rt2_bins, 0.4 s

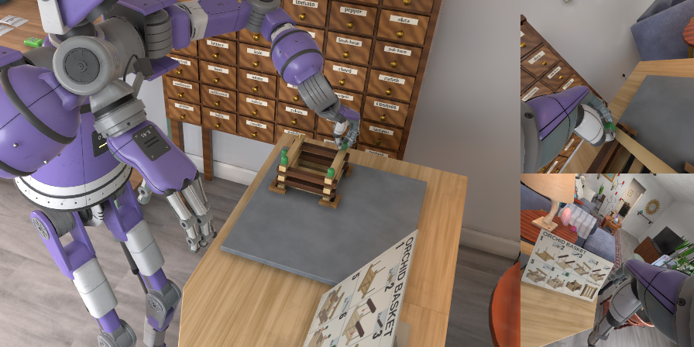R 490 -220 433, 0 0 -100, 100 0 0, 96, tips 15 -12 123, 21 106 124, 4 106 125, -13 107 122. L 401 491 111, 2 3 -100, -26 -97 -3, 9, tips 15 -34 124, 23 -59 125, 6 -58 125, -10 -42 56. Base. Camera 882 -581 927, -45 64 -63, 81 59 3

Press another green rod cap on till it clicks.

0 128 128 128 128 128 128 0 128 128 128 128 128 128 128 128 128 128 128 128 128 128 133 128 128 128 219 127 141 132 129 121 130 128 120 130 128 128 128 128 128 128
